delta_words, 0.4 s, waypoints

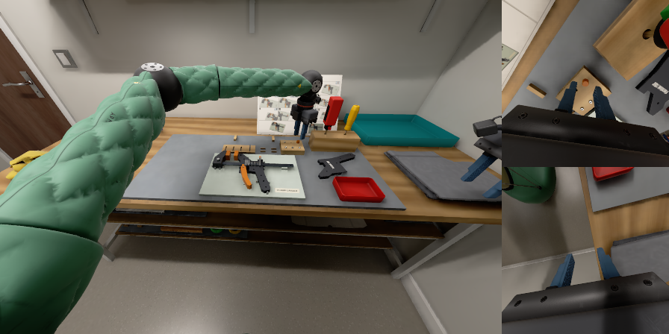R 536 281 278, 0 100 0, 6 0 100, 43. L 214 357 670, 0 100 0, 45 0 -89, 32. Base. Head 3 38. Camera 435, 0 63 78, 100 1 0

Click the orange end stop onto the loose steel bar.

R right 0 L left 1 down 26 B500500500
